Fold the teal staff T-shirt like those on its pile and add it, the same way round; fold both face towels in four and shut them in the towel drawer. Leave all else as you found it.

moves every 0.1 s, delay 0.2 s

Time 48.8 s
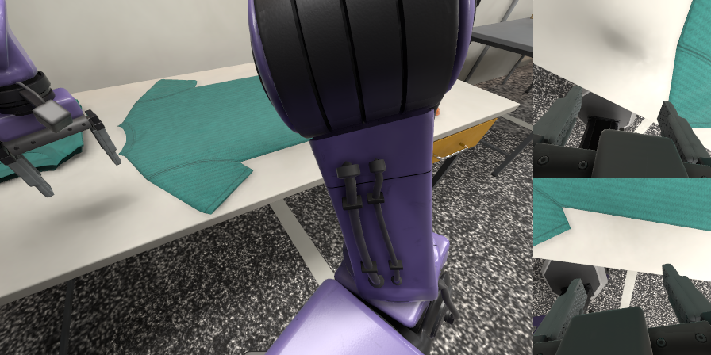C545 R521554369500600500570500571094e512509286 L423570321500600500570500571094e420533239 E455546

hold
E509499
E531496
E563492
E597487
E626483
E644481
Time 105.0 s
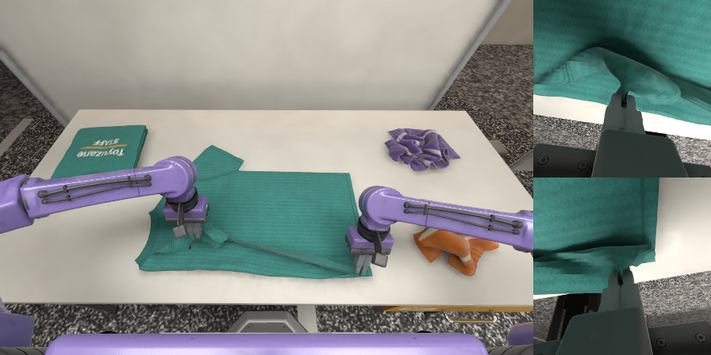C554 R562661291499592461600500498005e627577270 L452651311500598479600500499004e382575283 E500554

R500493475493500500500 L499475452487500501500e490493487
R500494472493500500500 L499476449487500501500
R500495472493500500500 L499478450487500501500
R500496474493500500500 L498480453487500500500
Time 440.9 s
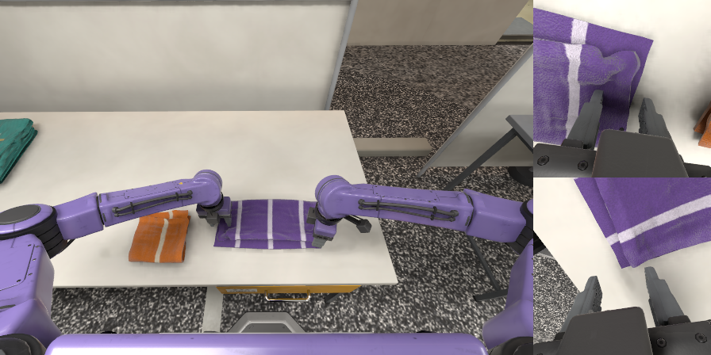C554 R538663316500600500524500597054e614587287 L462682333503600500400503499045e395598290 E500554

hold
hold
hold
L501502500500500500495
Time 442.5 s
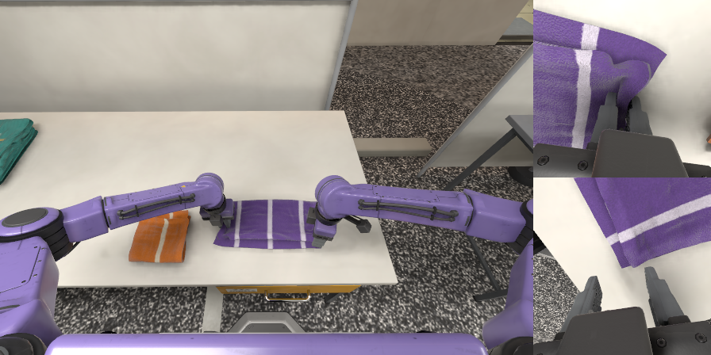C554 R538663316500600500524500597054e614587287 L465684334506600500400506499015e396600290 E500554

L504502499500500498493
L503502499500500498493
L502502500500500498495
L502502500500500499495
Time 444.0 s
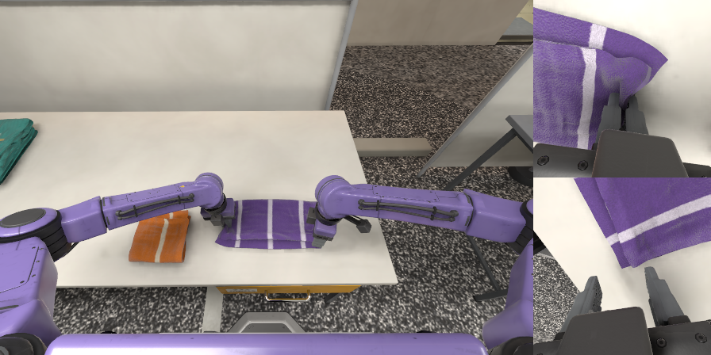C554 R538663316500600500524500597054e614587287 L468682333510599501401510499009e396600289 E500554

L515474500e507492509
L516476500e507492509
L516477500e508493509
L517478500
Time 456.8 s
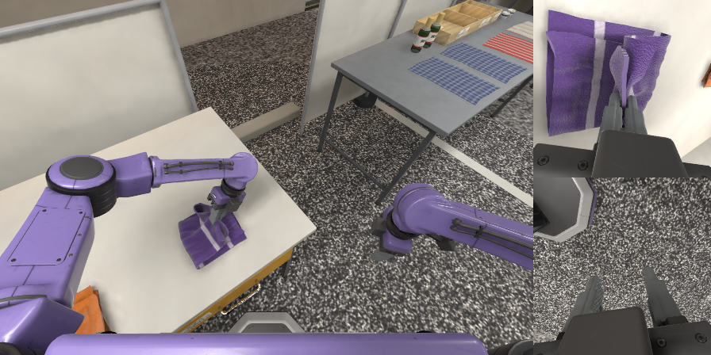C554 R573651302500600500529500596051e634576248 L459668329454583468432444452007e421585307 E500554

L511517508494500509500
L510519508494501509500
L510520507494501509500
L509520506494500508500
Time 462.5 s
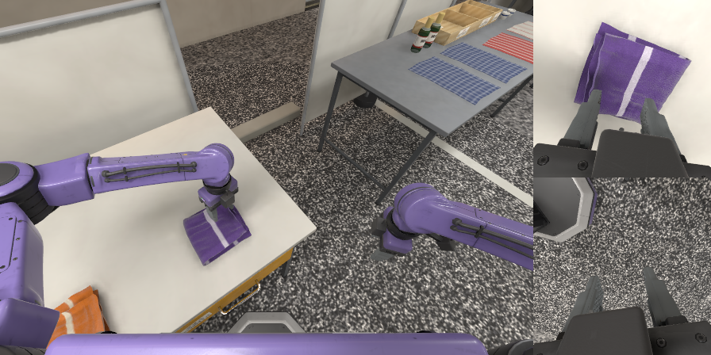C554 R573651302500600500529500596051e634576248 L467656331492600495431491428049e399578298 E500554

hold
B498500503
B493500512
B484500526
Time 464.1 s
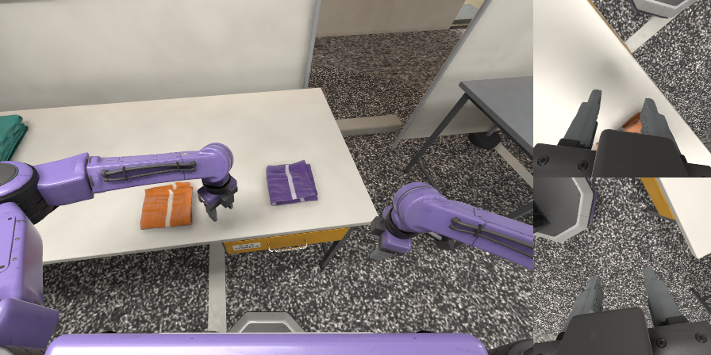C554 R573651303500600500529500596051e635576248 L467656331492600494432490427049e401578303 E500554

B486499523
L502501502 B494499509
R501501501 L502501502500501500500
hold
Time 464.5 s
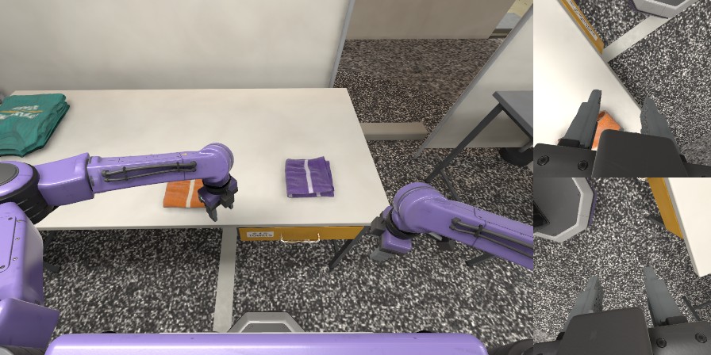C554 R573651303500600500529500596051e634576250 L467656331492600494432491427049e399578299 E500554

hold
hold
R498501499501500500497 B500500500
R491508500504498499500 L496500501500498500500
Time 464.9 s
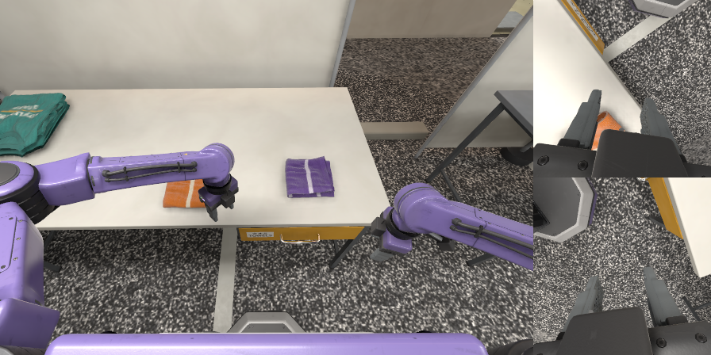C554 R573651302500600500529500596051e634576248 L467656331492600494431490428049e399578298 E500554

R483516501508497499500 L492502504500496500500
R476522501511495499500 L488502506501493500500
R473524501513494499500 L485503507501492499503
R472524501513494499500 L483503507501491499500
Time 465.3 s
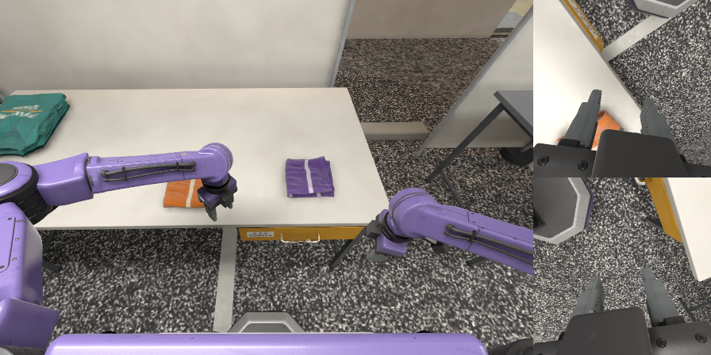C554 R569655303501600506526494596048e633577251 L465656331492600494434491426049e398578297 E500554

R472524501513494499496 L482503508501490499500
R473524502513494499500 L481503509501489499500
R474525503513494499500 L480504510501488499500
R475524503514494499500 L478504510501488499500e488503490
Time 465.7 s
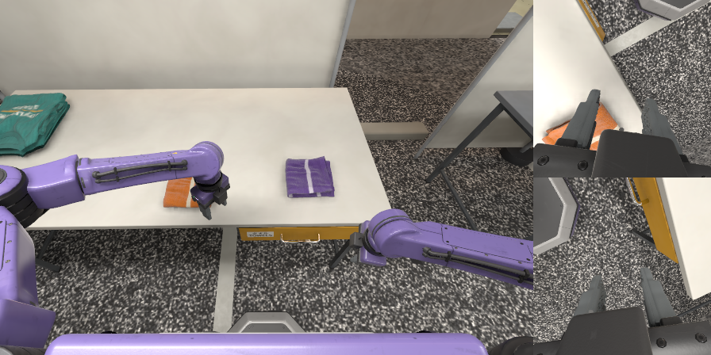C554 R562661303501598518521482596044e632580256 L461657334494600495440492420052e396578296 E500554

R475524503514494499497 L477504510502488499503
R476524503514494499500 L476504510502487500500
R477524504513494499500 L476504511502487500500
R478524505513494499500 L475505511501486499500
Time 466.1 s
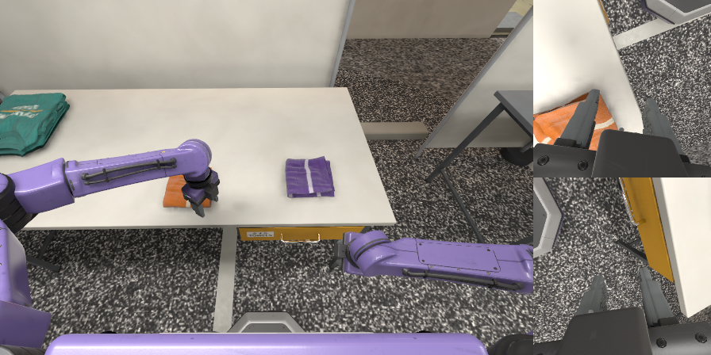C554 R554669304501595532514468594041e629585264 L454658337495600495451494413055e392578293 E500554

R479524504513495499497e484527515 L475504512501486499500
R480523504513496499500 L475504512501486499500
R480523504511497499500 L475504511502487499500
R481522506510497499500 L475504511502487499500
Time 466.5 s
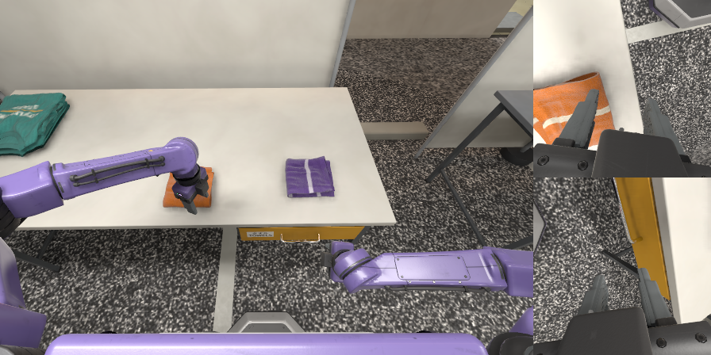C554 R547677305500589545508455589038e624593270 L447659340497600496464495407055e389578290 E500554

R482523507510497499500 L476504510502487499503e492504491
R483523508510498499500 L477504511501487499500
R483523509510498499496 L478504510501488500500
R484522510509498499500 L479504510501488500500
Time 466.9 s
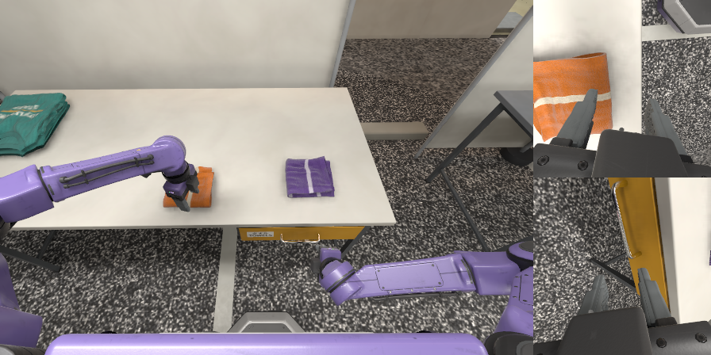C554 R542684307500584555505445584038e618601275 L439661344498600498478497402058e386578287 E500554

R484522510509498499500 L479504509502489500500
R485522511509498499500e476517514 L481504509502490499500
R485523511509498499500e470510523 L482503508501491499500
R486522512509498498500e465504531 L484503507501491499500
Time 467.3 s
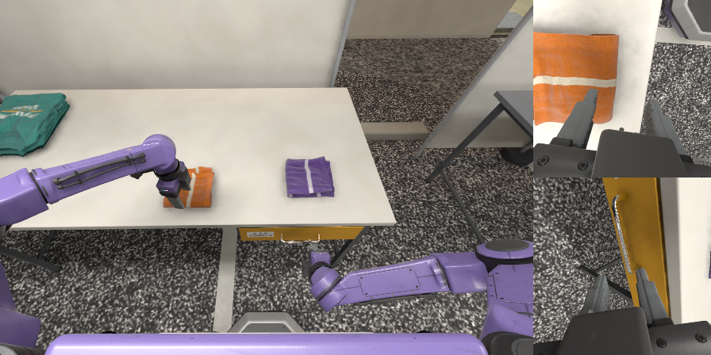C554 R536691311500578563503437578034e612608278 L433662347499600499491499400058e384579285 E500554

R488520513509498498497e464500531 L487502506501492499500
R492515510e472499523 L491502504
R496508506504499499500
hold
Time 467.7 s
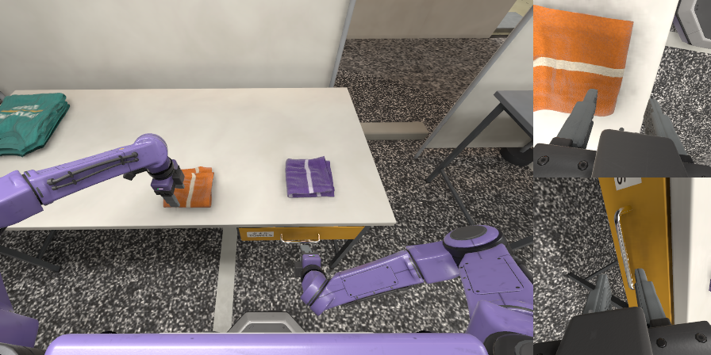C554 R532698314500571570500430571031e602611285 L428663349500600500500500400058e383579284 E500554

hold
hold
hold
hold
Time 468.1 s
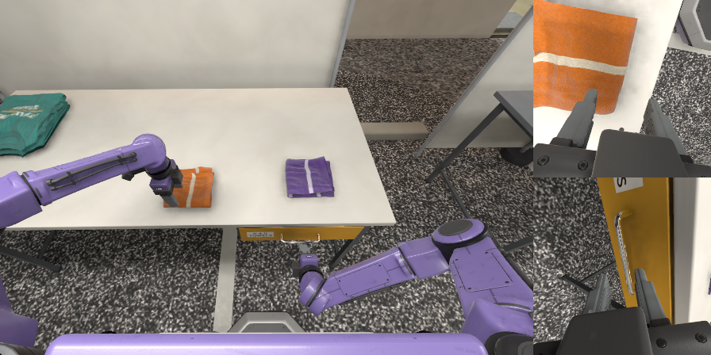C554 R532699315499569572499428569031e597611289 L427663349500600500501500400058e383580284 E500554

hold
R500505506e494497507
R500511513500500500496e487494513
R499515518e480492518
R499516520500500500494e478491519
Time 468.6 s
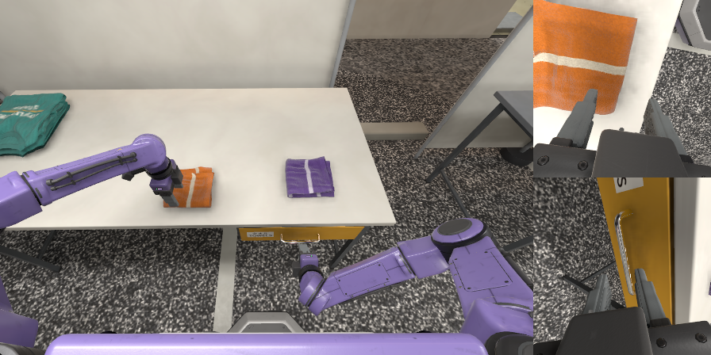C554 R532700316499569572499428569031e597610289 L427663349500600500501500400058e383580284 E500554

R499515518e479492517
R500513516e481493514
R500512514e483495511
R500511513e484496509
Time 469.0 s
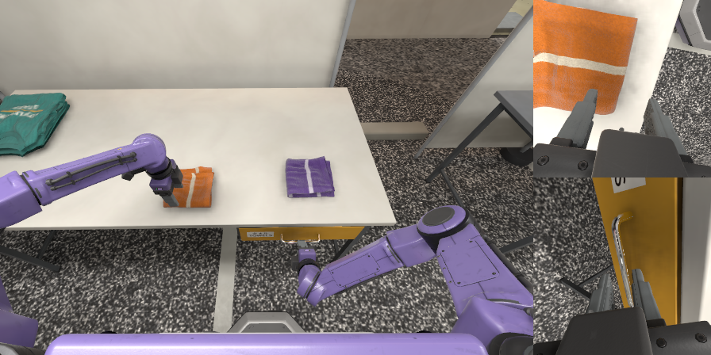C554 R531705322499569572499428569025e591608294 L427663349500600500501500400058e383579283 E500554

R500511512e485497508
R500510511e486496507
R499509509e486497507
R500508508e487497506
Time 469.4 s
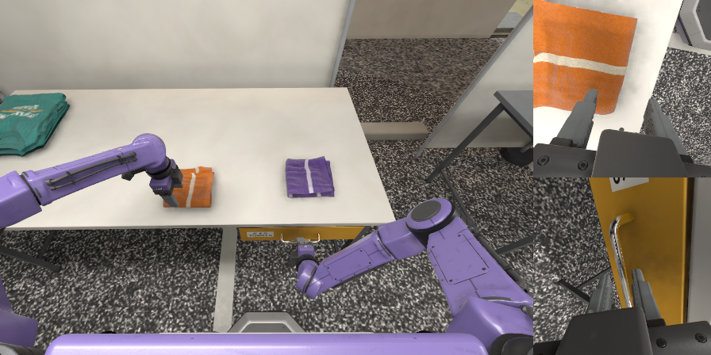C554 R531708326499569572499428569025e586607297 L427663349500600500501500400058e383579283 E500554

hold
hold
R500501501
hold
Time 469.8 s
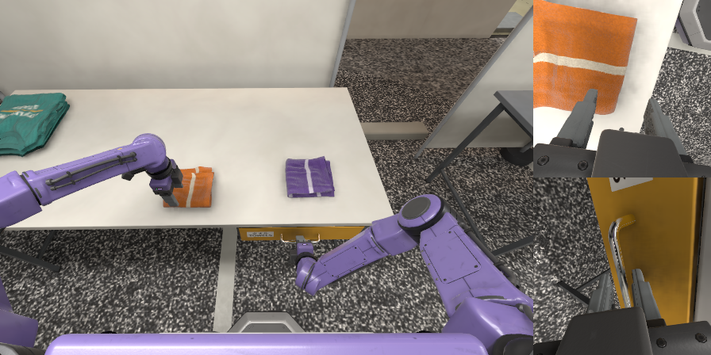C554 R531711328499569572499428569025e582606299 L427663349500600500501500400058e383579283 E500554

hold
hold
R500500500500500500475
hold
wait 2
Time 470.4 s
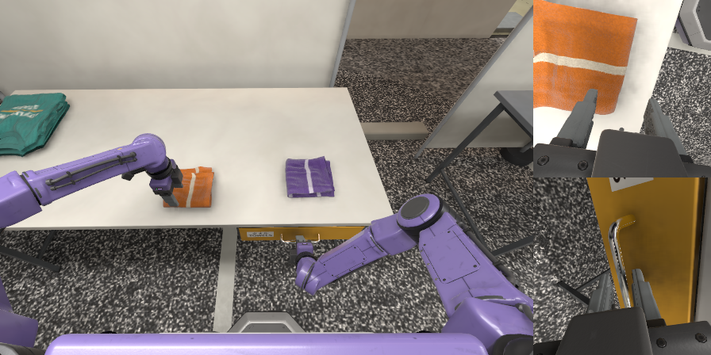C554 R531711328499569572499428569017e581606300 L427663349500600500501500400058e383579283 E500554

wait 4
R500501496e498499501
R500501493e496498502
R500501491e494497503
R500501489e493497503
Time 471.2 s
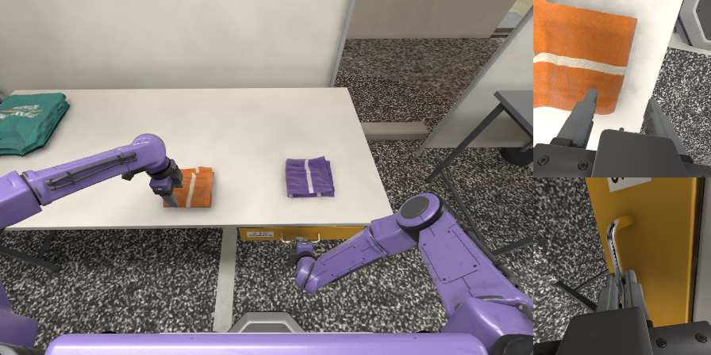C554 R531711329500569572499428569010e581605300 L427663349500600500501500400058e383579283 E500554

R500501489e495497503
L500499499
hold
hold
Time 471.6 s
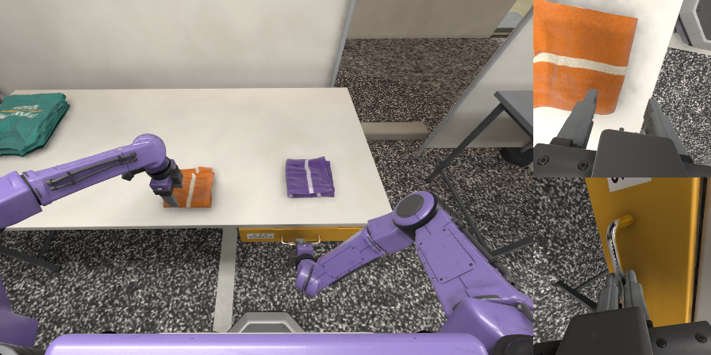C554 R531711327500569573499427569010e579605300 L427663349500600500501500400058e383579283 E500554

hold
R500501491
R500500486e496498502
R500500480497500501500e493496504
R500501477496500501500e493496504
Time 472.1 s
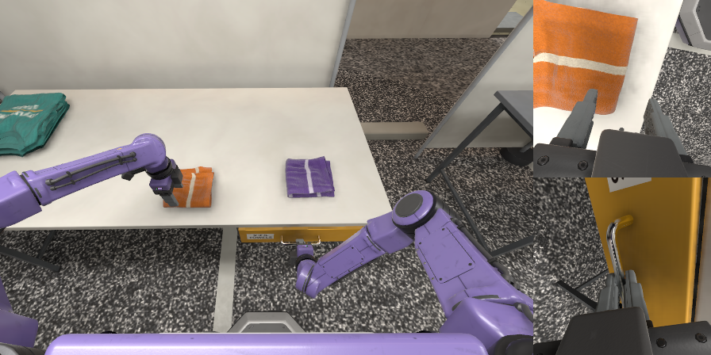C554 R531711326500569573499427569010e579605301 L427663349500600500501500400058e383579283 E500554

R500501474495500501500
R500501471494500501500
R500501468493500501500
R500501466492500501500
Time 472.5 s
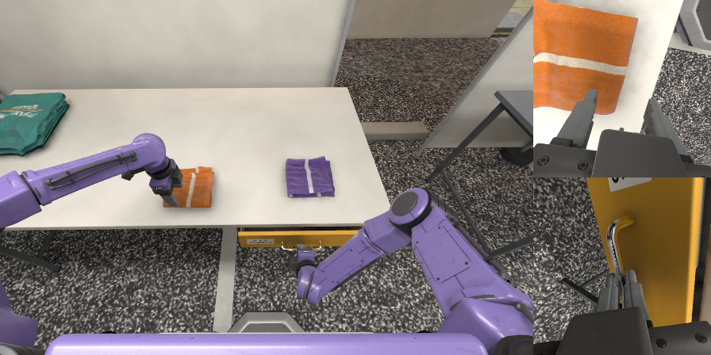C554 R531710321500570571499429570010e577604301 L427663349500600500501500400058e383579283 E500554

R500501465492500501500
R500501465492500501500
R500501464491500501500
R500501464491500501500
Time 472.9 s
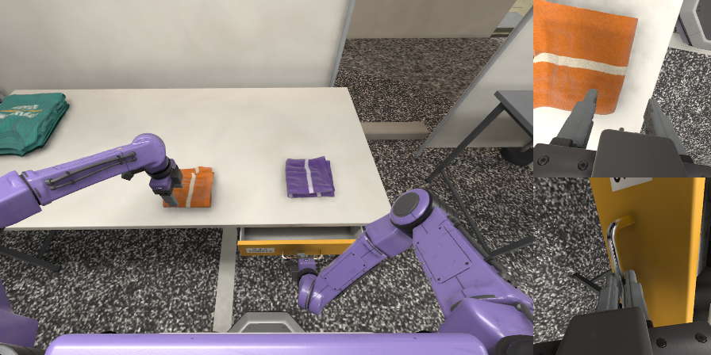C554 R531710312500575567498433574010e577604301 L427663349500600500501500400058e383579283 E500554

R500502464491500501500
R500502465492500501500
R500502465492500501500
R500502467492500501500
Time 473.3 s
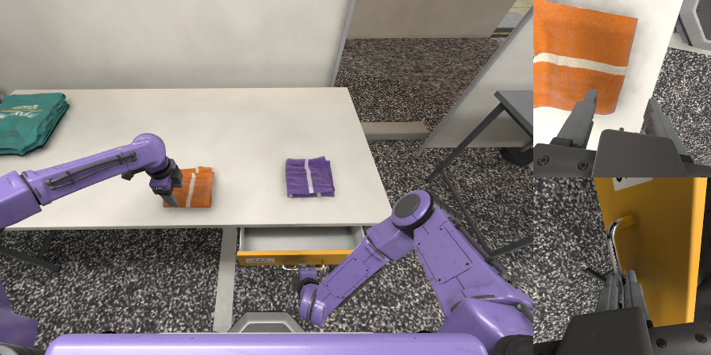C554 R532710303500579561498439579010e578604301 L427663349500600500501500400058e383579283 E500554

R500502469492500501500e504505496
R500502471493500501500
R500502473493501501500
R500502476494501501500
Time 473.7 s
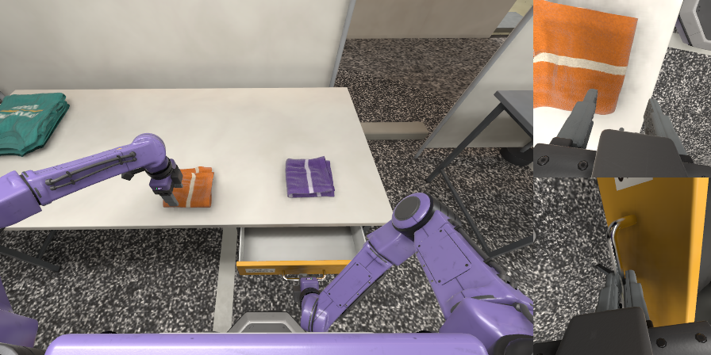C554 R532710295500583556498444582010e579606300 L427663349500600500501500400058e383579283 E500554

R500502482
hold
hold
hold
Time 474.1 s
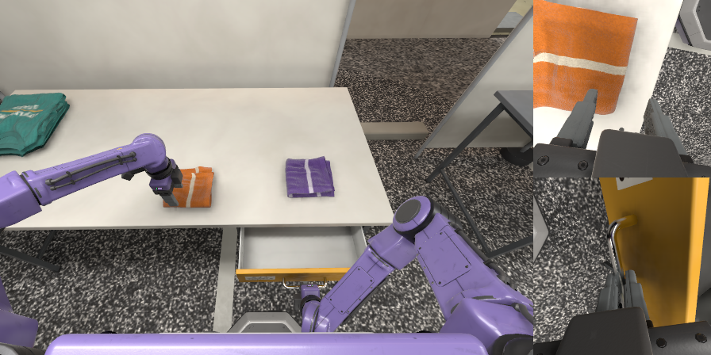C554 R532710289500585553498447585010e580607299 L427663349500600500501500400058e383579283 E500554

hold
R499502489496500501500
R500502482495500501500
R500502477494500501500
R500502475494500501500
R500502480
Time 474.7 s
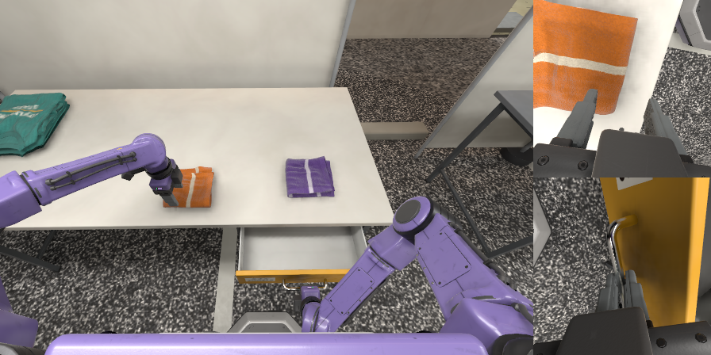C554 R532710288500585552498448585010e580607299 L427663349500600500501500400058e383579283 E500554

R500502486495501501500
hold
hold
hold
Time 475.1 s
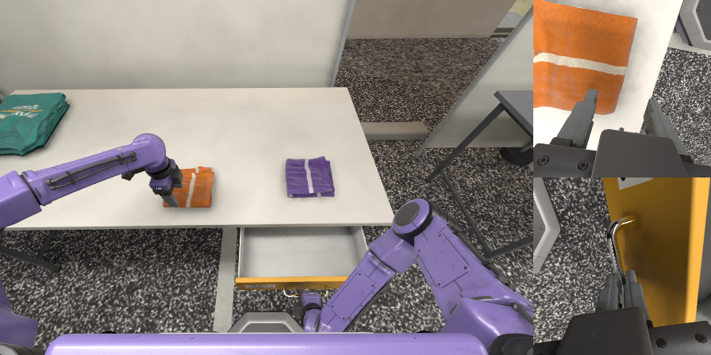C554 R532710283500587550498450587010e580609298 L427663349500600500501500400058e383579283 E500554

R499503490497501501500
R499503485496501501500
R500503480495501501500
R500503479494500501500
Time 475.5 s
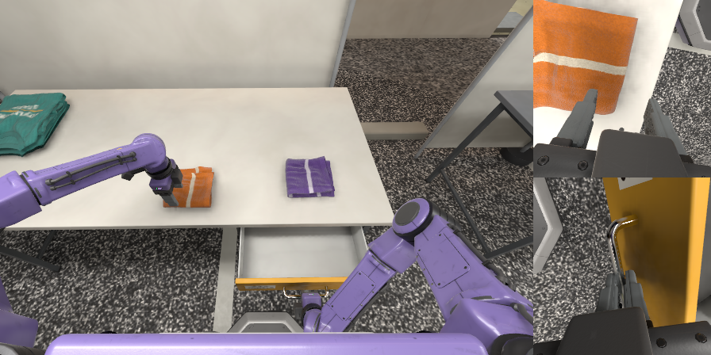C554 R532710282500587549498451587010e580608298 L427663349500600500501500400058e383579283 E500554

hold
R499503488
hold
hold
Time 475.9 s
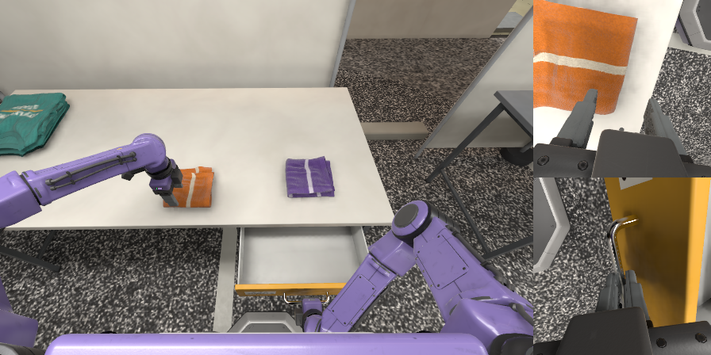C554 R532710278500589546498454589010e580609298 L427663349500600500501500400058e383579283 E500554

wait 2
R499503491497501501500
R500503486496501501500
R500503482495501501500
R500503481495501501500
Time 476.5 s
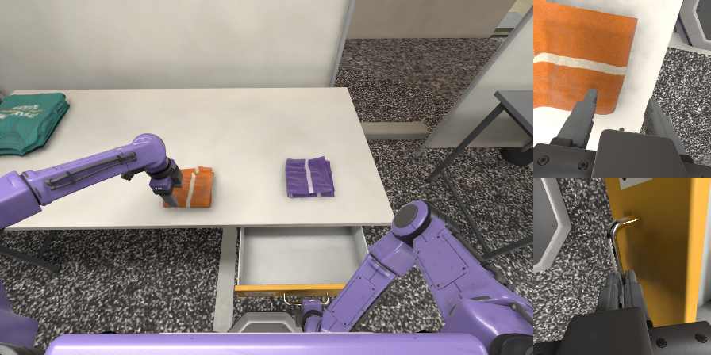C554 R532710277500589546498454589010e579610298 L427663349500600500501500400058e383579283 E500554

R500503485495501501500
R499503489
hold
hold
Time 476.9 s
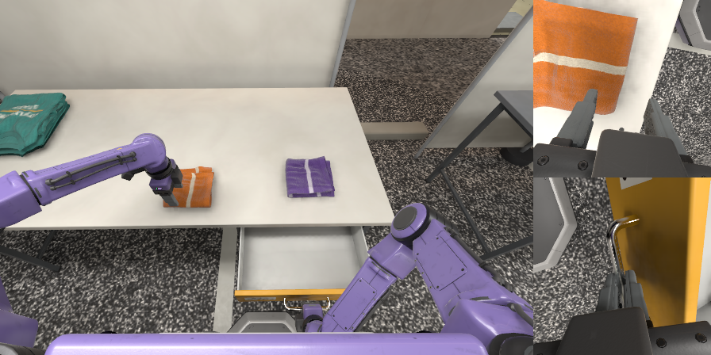C554 R532710273500590544498456590010e580611297 L427663349500600500501500400058e383579283 E500554

hold
R499503491497500501500
R499503487496500501500
R499503483495500501500e503504496
R500503482495501501500
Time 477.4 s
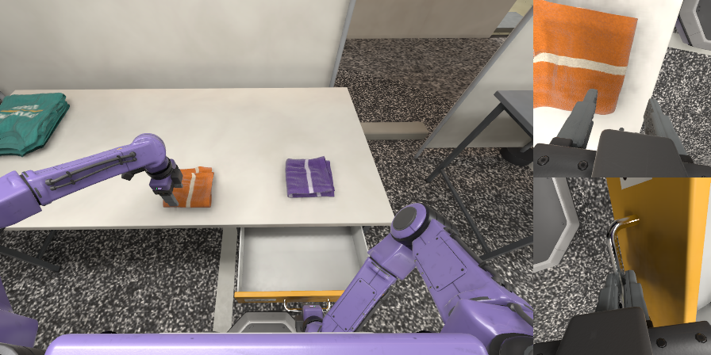C554 R532711273500590543498457590010e579611297 L427663349500600500501500400058e383579283 E500554

R499503485495501501500
hold
hold
hold
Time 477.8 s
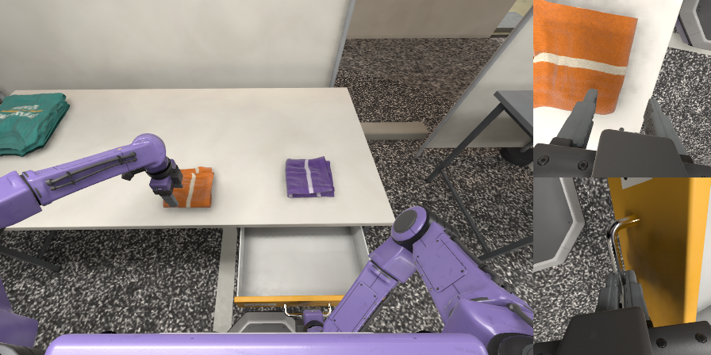C554 R532711269500591541498459591010e580612296 L427663349500600500501500400058e383579283 E500554

hold
R499503491
R499503487496501501500
R499503484
R499503483495500501500
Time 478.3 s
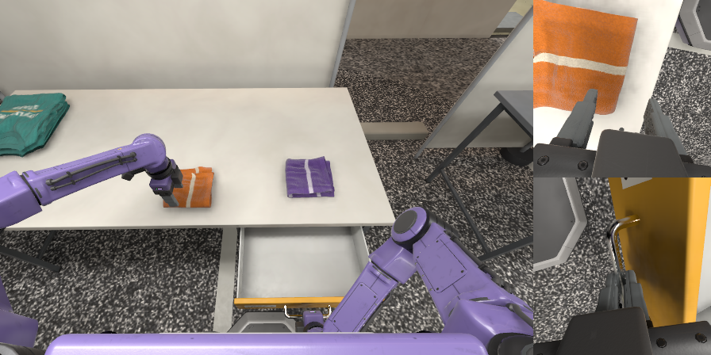C554 R532711268501592540498460592010e580613296 L427663349500600500501500400058e383580283 E500554

R499503486
hold
hold
hold
